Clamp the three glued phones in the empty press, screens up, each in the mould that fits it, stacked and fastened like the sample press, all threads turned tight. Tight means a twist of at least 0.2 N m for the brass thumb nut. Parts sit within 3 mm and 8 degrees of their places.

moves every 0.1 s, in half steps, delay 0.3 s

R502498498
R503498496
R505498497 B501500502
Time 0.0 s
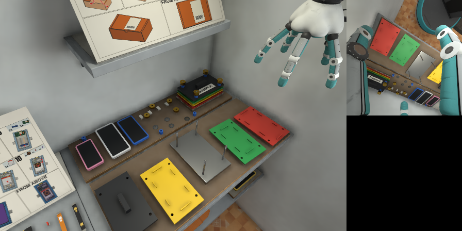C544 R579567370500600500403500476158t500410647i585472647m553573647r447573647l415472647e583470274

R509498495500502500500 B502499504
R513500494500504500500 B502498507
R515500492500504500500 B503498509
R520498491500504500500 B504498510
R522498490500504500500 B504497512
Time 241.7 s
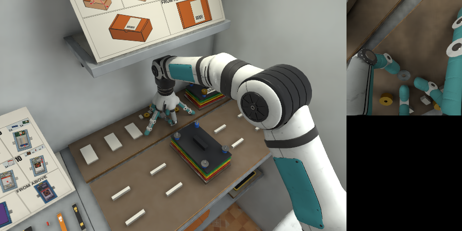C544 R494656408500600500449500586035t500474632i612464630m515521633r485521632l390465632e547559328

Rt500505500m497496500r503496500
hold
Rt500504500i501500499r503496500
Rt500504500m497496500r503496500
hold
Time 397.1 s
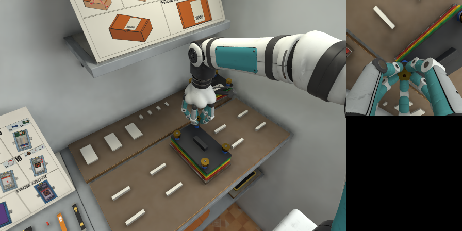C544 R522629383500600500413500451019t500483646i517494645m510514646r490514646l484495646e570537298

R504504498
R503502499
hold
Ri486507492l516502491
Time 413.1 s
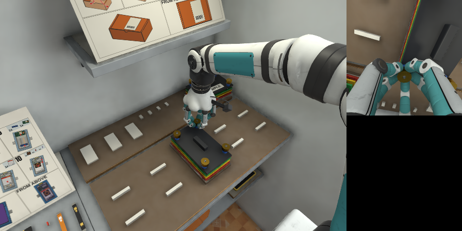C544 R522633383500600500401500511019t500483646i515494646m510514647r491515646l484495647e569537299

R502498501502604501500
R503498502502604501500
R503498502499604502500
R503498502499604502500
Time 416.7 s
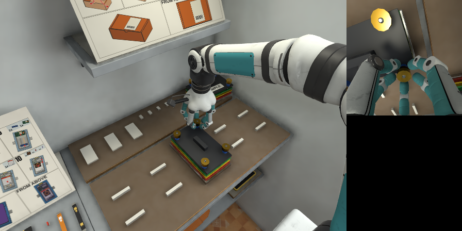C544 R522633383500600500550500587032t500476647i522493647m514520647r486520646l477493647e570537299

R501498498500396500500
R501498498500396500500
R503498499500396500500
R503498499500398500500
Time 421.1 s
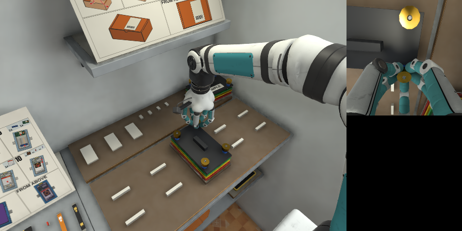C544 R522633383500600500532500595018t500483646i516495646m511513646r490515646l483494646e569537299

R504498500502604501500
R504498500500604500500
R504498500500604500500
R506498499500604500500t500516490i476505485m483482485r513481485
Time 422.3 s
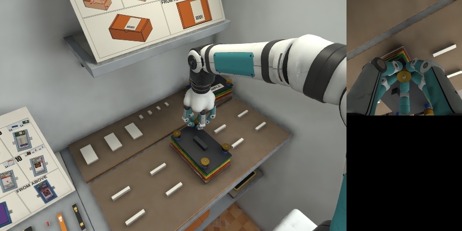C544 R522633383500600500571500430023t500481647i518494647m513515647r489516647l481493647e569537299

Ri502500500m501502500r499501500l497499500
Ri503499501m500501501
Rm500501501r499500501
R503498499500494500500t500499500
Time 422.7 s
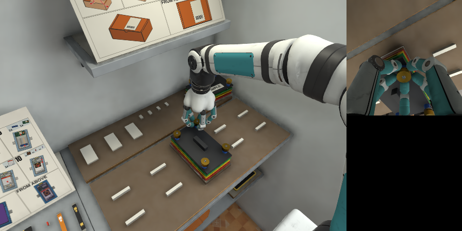C544 R523633383500600500571500430029t500478646i520493646m514518646r487519645l478493646e569537300

R503498499500458500500t500499501
R503498499500418500500
R501498498500400500500
R501498498500396500500
R503498499500396500500
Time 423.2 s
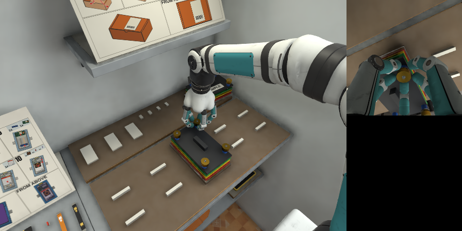C544 R523633383500600500585500447031t500477646i522493647m514519647r486519646l477492646e569537300

R503498499499398502500
R503498499499398502500
R503498499500396500500
R503498499500396500500
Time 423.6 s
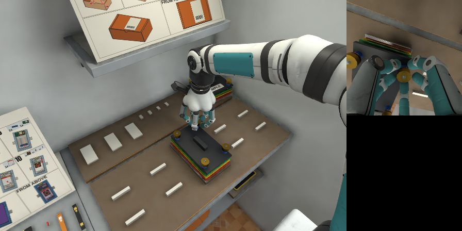C544 R522633383501600500599499512031t500477647i522493647m514519647r486519646l477492646e569537299

R501498498500396500500
R503500499500396500500
R503500499500398500500
R503498499500398500500
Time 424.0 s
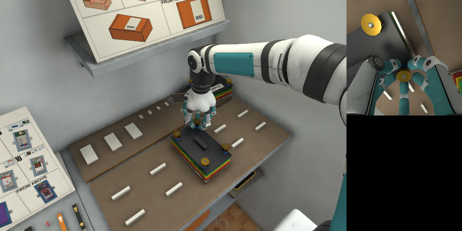C544 R522633383500600500562500578031t500477647i522493647m514519647r486519646l477492646e569537300

R501498498500396500500
R501498498500396500500
R503498499500396500500
R503498499500398500500
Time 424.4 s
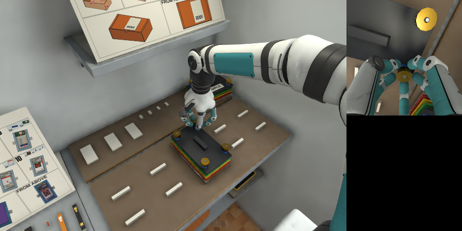C544 R522634384500600500490500599031t500477647i522493647m514519647r486519646l477492646e569537300

R503498499500398500500
R503498499500396500500
R503498499500396500500
R501498498500396500500
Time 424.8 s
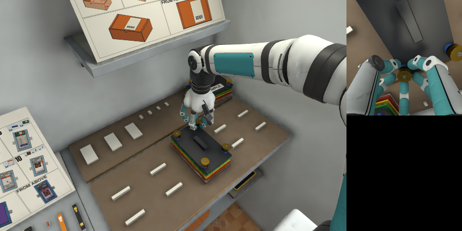C544 R522634384500600500423500564031t500477647i522493647m514519647r486519646l477492646e569537299

R501498498500396500500
R503498499500398500500
R503498499500398500500
R504498498500396500500t500502500i498501500m499500500l500500501
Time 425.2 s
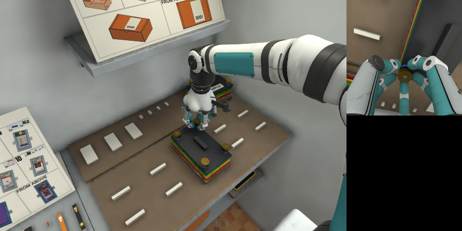C544 R522634384500600500400500491031t500477647i522493647m514519647r486519646l477492646e569537300

R504498498500396500500t500505500i495502500m497497500r502497500l503501501
R503498499500398500500t500506500m497496500r503496500l504502500
R501498498500428500500t500506500i494502500m497496500l505502500
R501500498502470501500t500506500i494502500m497496500l505502500
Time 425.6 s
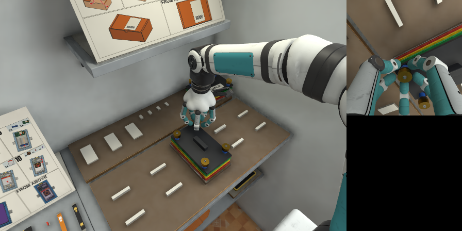C544 R522633383500600500443500418030t500478647i522493647m514519647r486519646l477492647e569537300

R503500499502494501500t500501499i496501500m500500499r500501500l505502500
Ri499500499l503501500
R501500498t500509495i490503494m495491495r506492495l508502495
Rt500516492i481506488m489483490r512484489l517505489
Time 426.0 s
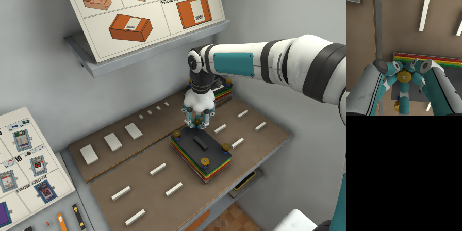C544 R522633383500600500482500402023t500482648i517495648m511516647r488516647l481494647e569537299

R501498498500530500500t500516492i480506488m488483489r512483489l518506488
R501498498500574500500m489484490r511484490
R501498498500598500500t500516492i481508488m489483489r510483489l519505489
R501498498500602500500t500517491i479510486m487482487r510480488l521505487
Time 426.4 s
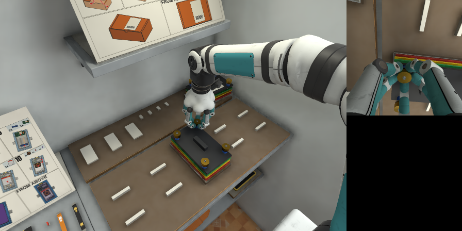C544 R523634384500600500482500402021t500483647i516495647m510515646r489516646l483494647e570537299

R501498498500604500500t500520489i475511483m484479484r512477485l524506484
R501498498502604501500t500520488m484480484l524505484
R502498501502604501500i476512483
R502496501500604500500r511477485l525505484
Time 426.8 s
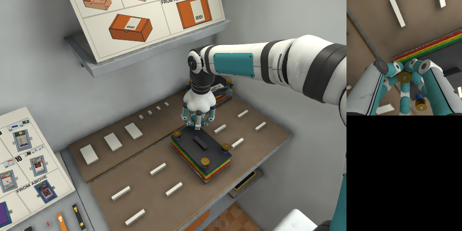C544 R523634383501600500427500432019t500484647i515494647m511514646r491516646l483496646e569537300

R502496501500604500500
R502498501502604501500
R502498501502604501500
R502498501502604501500i476513483r510476484l525504484
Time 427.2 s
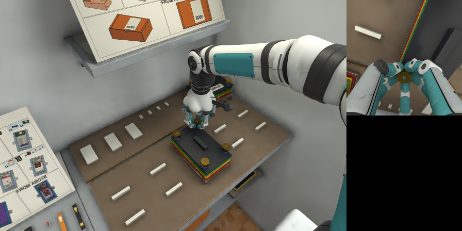C544 R523634383501600500401501513019t500484647i515494647m510514646r491516646l483495646e569537300

R503498502500604500500
R503496502500604500500
R503498502502604501500
R503498502502604501500
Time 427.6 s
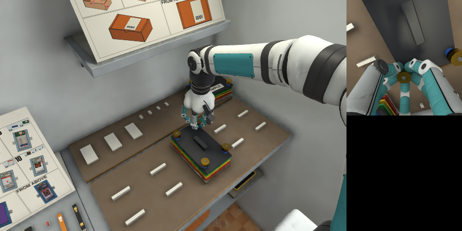C544 R522634383500600500431500573019t500484647i515494647m510514646r490516646l483495646e569537299

R503496502500604500500i477514482m485481485r510476484
R504496500500604500500
R504498500502604501500
R504498500502604501500
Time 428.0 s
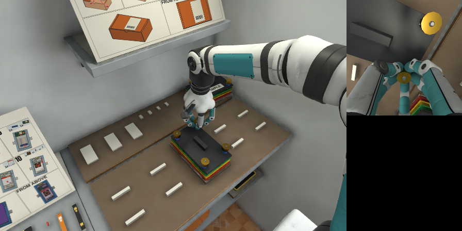C544 R522634383500600500512500599019t500484647i515494647m510514646r490516646l483495646e569537300

R504496500500604500500r509475484
R504496500500574500500
R506498499500532500500
hold
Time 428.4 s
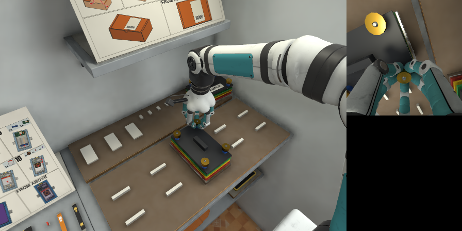C544 R522634383500600500578500563019t500484647i515494647m510514646r490516646l483495646e569537300

Ri477515482r509475484
Rm484481485r509474483l526504483
R506496499500514500500t500521486i475516480m483479483r510473481l528504481
R506496499500536500500t500522487
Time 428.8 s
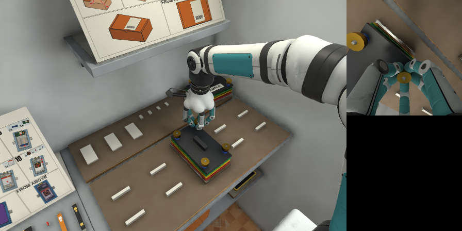C544 R522634383500600500591500543019t500484647i515494647m510514646r490515646l483495646e569537300

R506498499500534500500l528505481
hold
hold
R506496499500510500500
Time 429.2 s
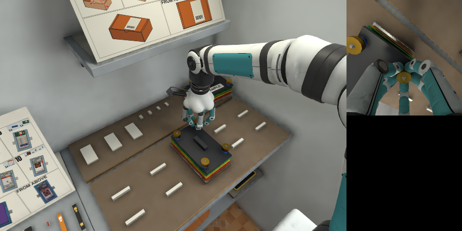C544 R522634383501600500595499531019t500484647i515494647m510514646r489515646l483495646e569537300

R506496499499518502500
R506496499499514502500
R504496498500506500500t500522486i475518480m482480484r512474482l528504481
hold
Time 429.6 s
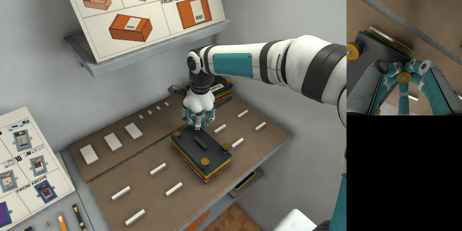C544 R522634383501600500598499521019t500484647i515494647m510513646r488514646l483495646e569537300

hold
R506496499500522500500m481479482r517482484l528503481
R506496499500540500500
R506496499500530500500t500521487r519483484l528502481
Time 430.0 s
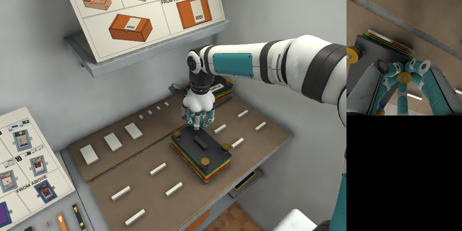C544 R522634383500600500599500516018t500484647i515495647m511514647r485509645l484495646e569537300

hold
Ri474517479r519483484l528500482
hold
R506496501500504500500m479480482r519483484
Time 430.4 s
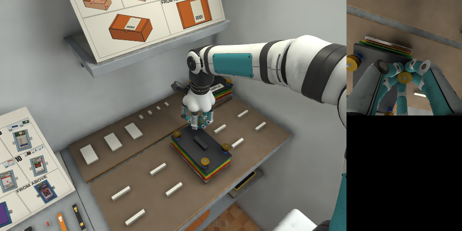C544 R522634383500600500600500498018t500484647i515494647m511514647r486511645l484496646e569537300

R506496501500512500500
R504496500502518501500i474518479m478480481r520484484l528499482
hold
R506496501500506500500i474519478m478481481r520484484l528497482
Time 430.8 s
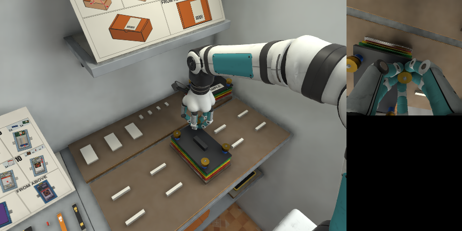C544 R522634383500600500600500496018t500484647i515494647m512514647r486511645l484496646e569537300

hold
hold
Rt500515491i478512484m482485487r514486489l521501488
R506496501502500501500t500505498i493506496m493495497r506495497l508499497
